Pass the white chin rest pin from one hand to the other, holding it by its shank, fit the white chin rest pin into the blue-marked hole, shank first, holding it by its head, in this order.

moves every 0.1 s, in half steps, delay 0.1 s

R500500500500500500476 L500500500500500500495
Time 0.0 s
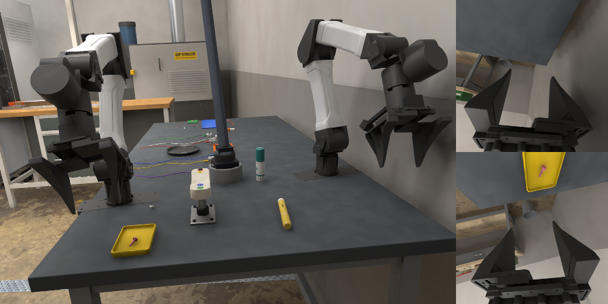C516 R439556374522579443597489523075 L590556406499585447600499497075

R501488511506496506500 L483490494497510502500
R504470528516490516464 L456476483490524508493
R510462554522486522500 L435466477488534511500
R517470580522486522493 L425462473485538515493
R517494605523486521500 L426464475485538515500
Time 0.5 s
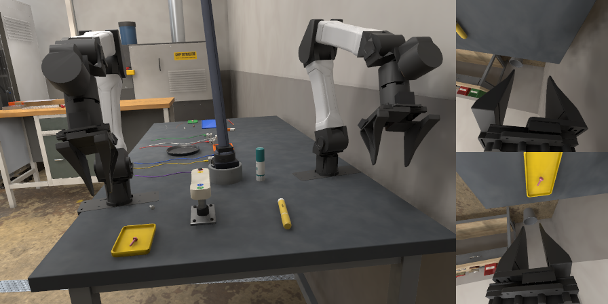C516 R442551383517588455596496529022 L579553403483582445598506479056

R517514617525488520500 L427470476483538514493
R514530616523488521500 L428478478485536515500
R511542611522490520500 L434486480490534515500
R507552604521488521500 L447490484495526512500
R507560599521488521500 L464488488496516509500
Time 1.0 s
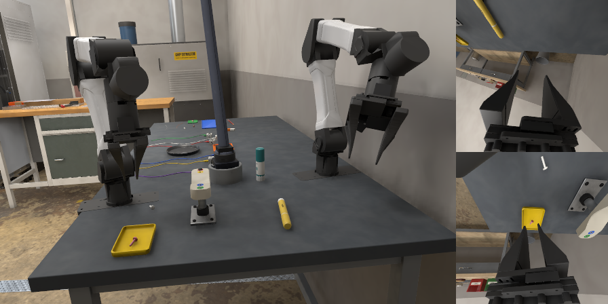C516 R448558410508596475592503539022 L564550400459574447587515454049

R505570587521488521500 L479486491
R503576571521488518500
R499572548518490515500
R499562530 L495490491
R498542517
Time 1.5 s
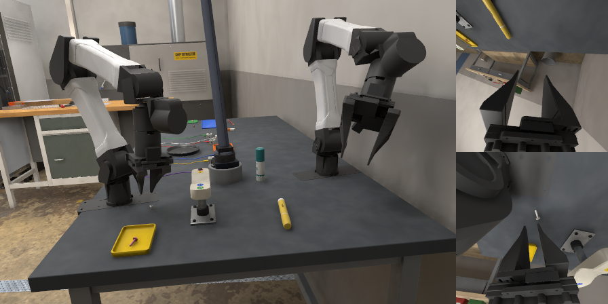C516 R449574425498599489588507548022 L562549399457573448586516451049

hold
R500510504
hold
hold
hold
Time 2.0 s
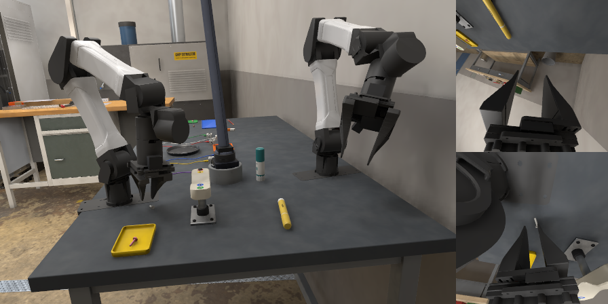C516 R449576426498599489587507548022 L562549399457573448586516451049

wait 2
R505516504499500494494
R507526508497498490500
R507528508496498489500
R510524506
R507520505
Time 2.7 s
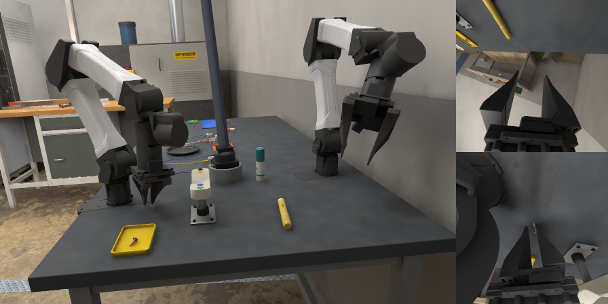C516 R450580427502599487587505549016 L562549399457573447586516451049

R503518505
R498518505
R497520506
R497522506503500501500
hold
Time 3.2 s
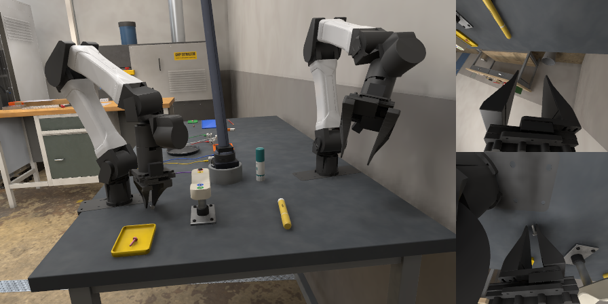C516 R450582427503599487587504549016 L562549399457573447586516451049

hold
R502502503501500497500
R504488503
R498490505
R501494506500502500500
R506502503
R505510502
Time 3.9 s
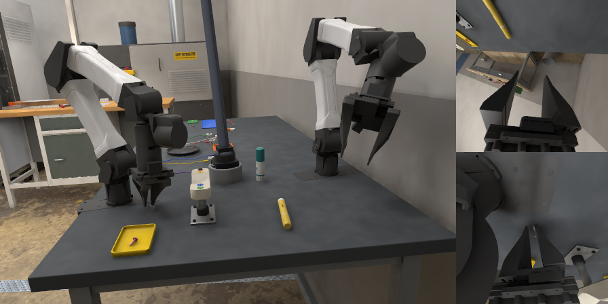C516 R449581428502599487587505549016 L562549399457573447586516451049

R501516502
R497518504501500502500
hold
R497516502
R497516502
L495490491497502502500
hold
R497516502501500502493
L496492493
R494516501500500504497
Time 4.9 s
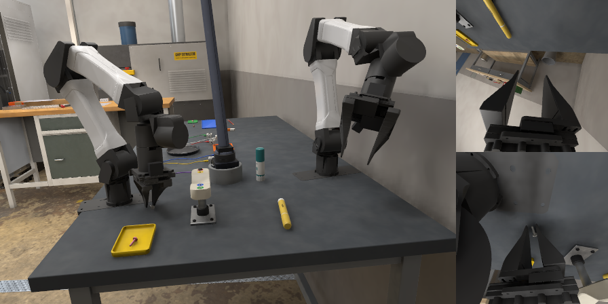C516 R450582428504599487587503549007 L562549399456573447586516451049

R492516502500500504500
R491514500499500503497
hold
hold
hold
R503474494498496497500 L491490491495516507497
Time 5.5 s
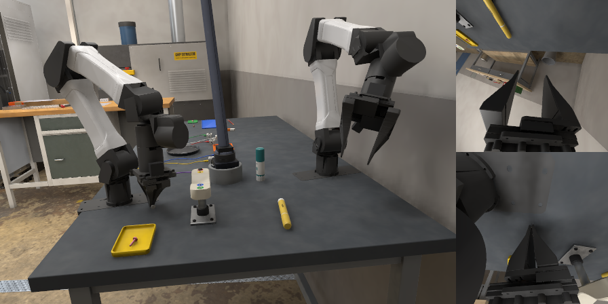C516 R450582428504599488587502549003 L561549399456573447586516451049

R516432487496490489500 L485488490493530513495
R530400476491482480500 L469486490493538516500
R542396468487478473500 L455482489494540517500
R551404460489474472500 L442478486494540517500
R559412454489474472500 L433476482493540516496
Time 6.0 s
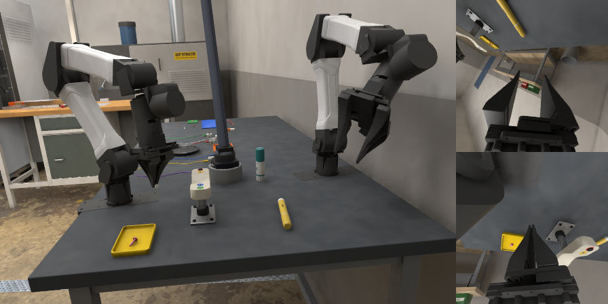C516 R458562421521596482579494561003 L553546397435564460566522428044

R567420451488474475500 L419476478493540516500
R572426448488474475500 L412474473491540517497
R579432445490472474500 L408476474491540517500
R583436440489472472500 L407478476494540517500
R584444437487474473500 L404482480495540516500
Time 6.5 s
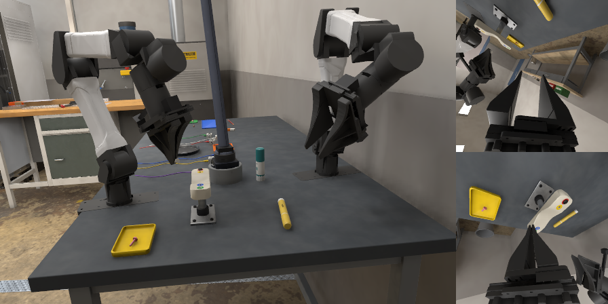C516 R474546408544588480561487578003 L533541392417553480537524410037

R580454435486474471500 L403484485495540516497
R575466438487474473500 L403486490495540516500
R568476446487472473500 L407488490495540516500
R558494456488472475500 L413488491495540516500
R547510465489472476500 L422490495495538516500
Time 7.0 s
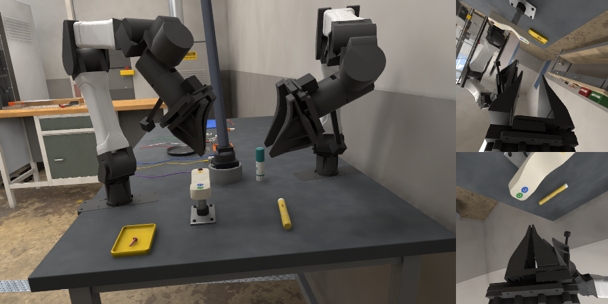C516 R490540395565574484539485591003 L511538388409541506503522402034

R533516477488474475500 L431496499496528514500
R520518487488476475500 L443500500498518508500
R508514493491482484500 L462502501498510505500
L480500497
R502496499497496495500
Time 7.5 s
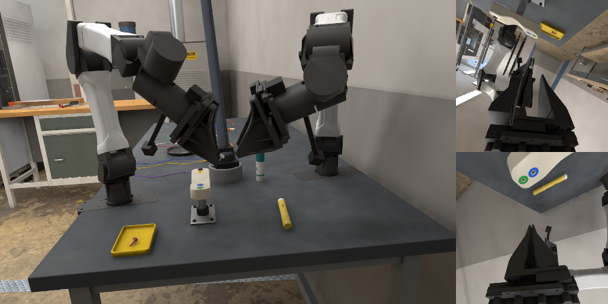C516 R495543392577563490522487597003 L501537389408536518489519402034

hold
hold
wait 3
L488492502499502503484
L480486504498502505500
L477488504497500504500
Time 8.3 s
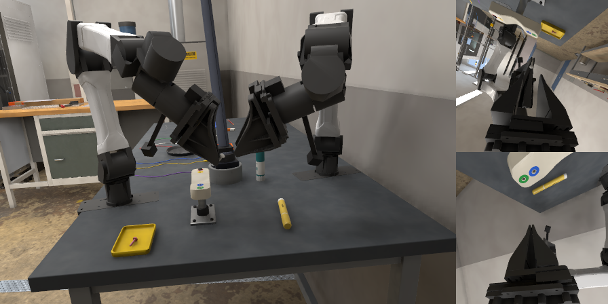C516 R495543392578562491522487597003 L499537389408536518488518402018

L478496505
L481500511
L483500510
L487502510
L490504508
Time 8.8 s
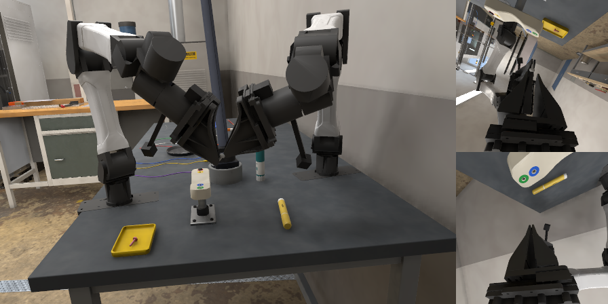C516 R495543392578562491522487597003 L495538390408534518488518402018

L494502506
L496500505
hold
hold
L499496503
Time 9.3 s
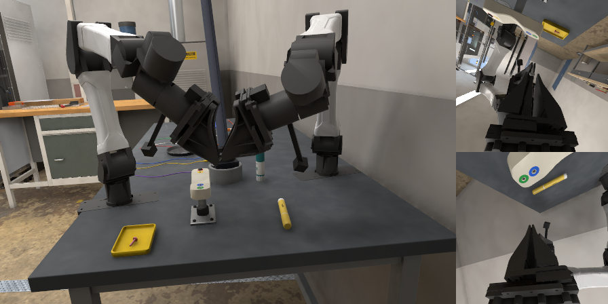C516 R495543392578562491522487597003 L494539390408534518488518402018

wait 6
L497496504
L496496505
hold
L499494503496500500500
hold
hold
hold
hold
hold
L499494503496500500492
hold
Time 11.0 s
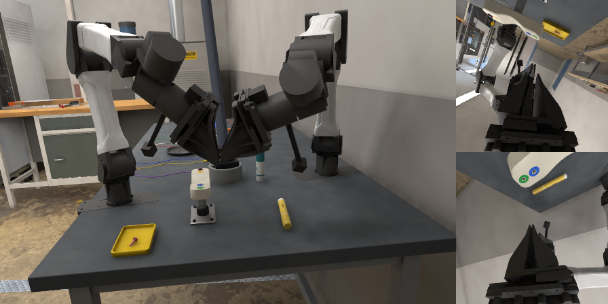C516 R495543392578562491522487597003 L493540390408534518488518403016

L500492504496500500496
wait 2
L499494503
L499494503497500499497
L499492503497500499497
L499492503497500499497
L499492503496500500497
L499492503496500500497
L499494503497500499497
L499494503497500499497
hold
R500496500496500497510
hold
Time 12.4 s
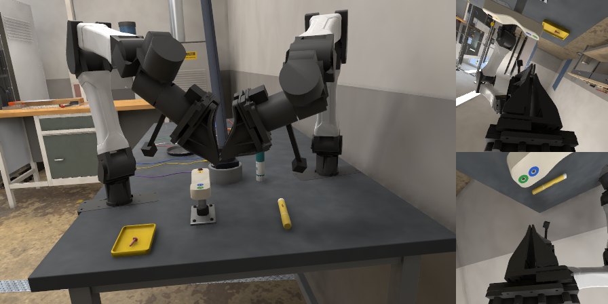C516 R495543392578562491522487597007 L493540390408534518488518402009

hold
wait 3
R477498497500498500500
R452500492501494502516 L499492503496498497500
R437504473501488506500 L497490506490500487500
R438506450499482507532 L494488510484500475500
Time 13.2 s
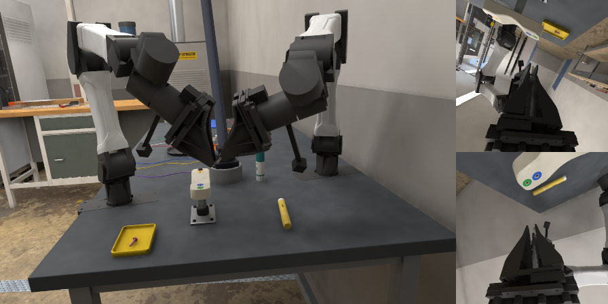C516 R489543391577563493520486597027 L493540391408535518488518402009

R443508431501480506500 L487484514481500470500
R446514420501478506521 L481484515480498468497
R450518418504478507500 L477486520481496470497
R454518421504478507506 L471490523482496469497
R460516433503478510500 L471502523483498466497
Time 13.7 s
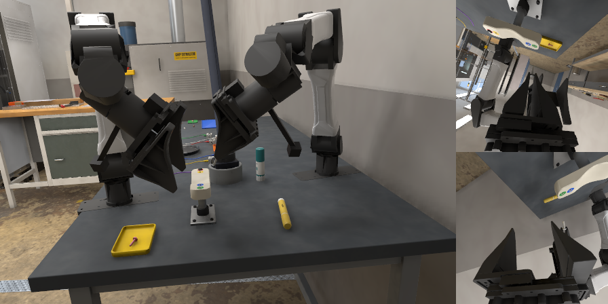C516 R475547373572569506504487599075 L489541395421560512492509401009

R468516451504478511500 L470512521485498465497
R479512470 L472522520487496464500
R489508488503494505500 L474530519489496465500
L480536513492498473497
L487538505494498481497
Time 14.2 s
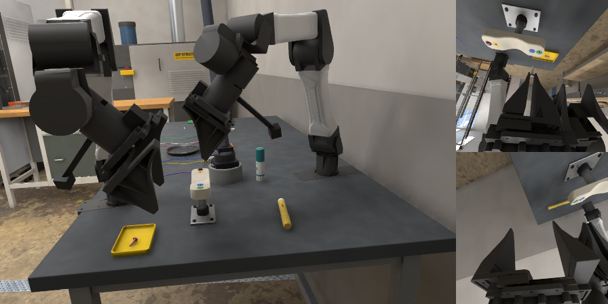C516 R470549365567572516492486599075 L483544400440580502494498400009

L491530505496498489497
L494522501
L497518502500498496497
L499516503502500495497
hold
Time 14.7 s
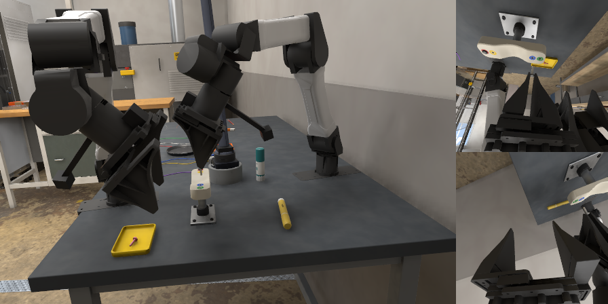C516 R470549365567572516492486599075 L481548401445583499495495400009

hold
hold
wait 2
L498506501499498503500
L499502503500498509500
L498506505500500509500
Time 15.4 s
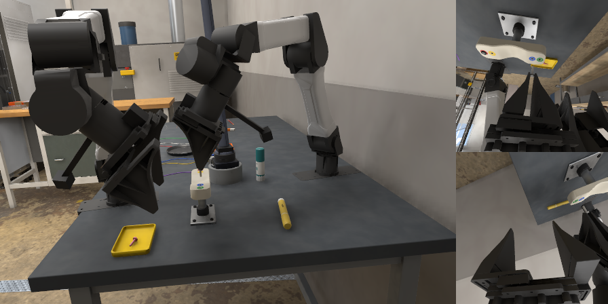C516 R470549365567572516492486599075 L481549400444583499495495400009

L497502506499500507497
L497494502
L500490500499498507500
L500488500
L498490501
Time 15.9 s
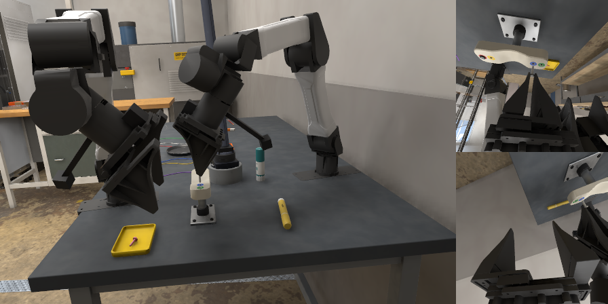C516 R470549365567572516492486599075 L481551401442581499495496400009

L498490501
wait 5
L498500501501500502500
L498508501
L499512498
L500510500
L501506502
L501508502
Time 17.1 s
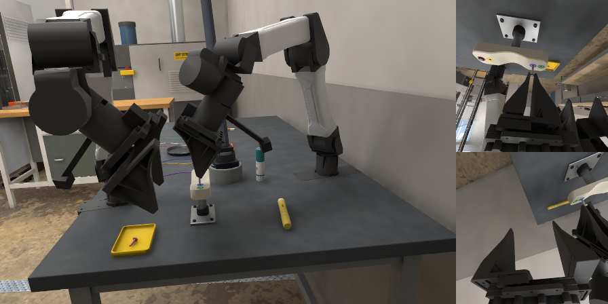C516 R470549365567572516492486599075 L480553401442581499495496400009

L501510502503500501500
L500512500
hold
hold
L501506502
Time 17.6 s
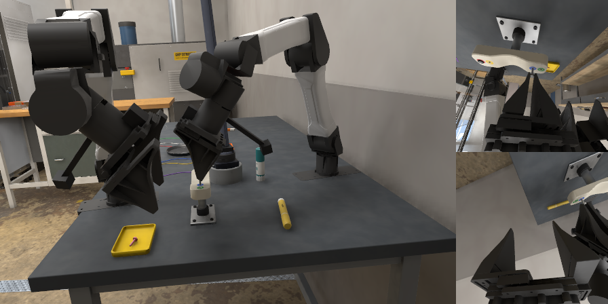C516 R470549365567572516492486599075 L481554401442581500495496400009

hold
hold
L501520502503500498509
L504534503506498494500
L505538502
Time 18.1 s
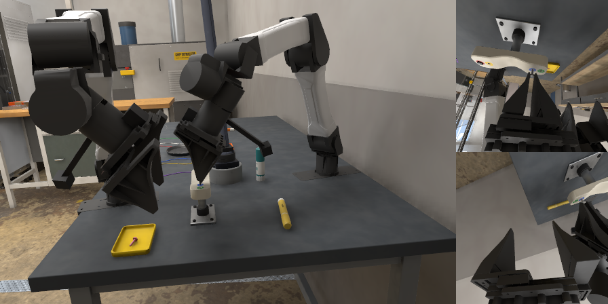C516 R470549365567572515492486599075 L480556401442582500495497400009

L507538501
L505534502
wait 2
L507534501504500495510
L505534502504500495505
hold
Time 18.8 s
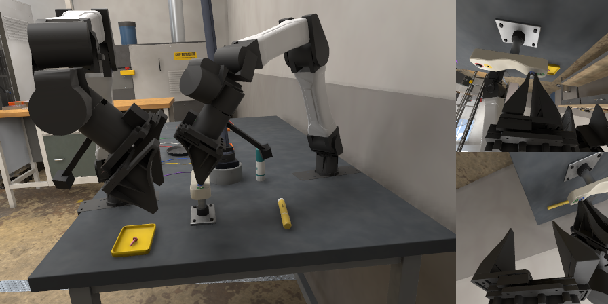C516 R470549365567572515492486599075 L480557402442581502495499400017

L508534498
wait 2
L506488499500498500500
L510446501498500508540
L523418508496500518540
L532402512493500529540
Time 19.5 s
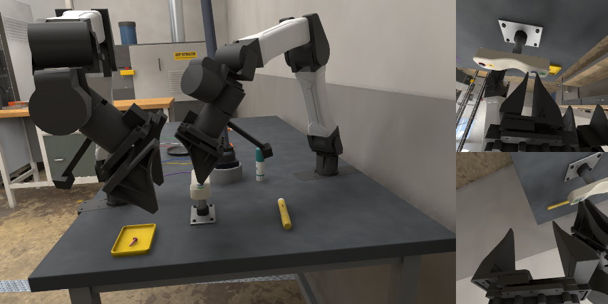C516 R470549365567572515492486599075 L482554402441580502495499400030

L543404520493500529533
L544422526497502520500
L530458520501502511500
L515488515
hold
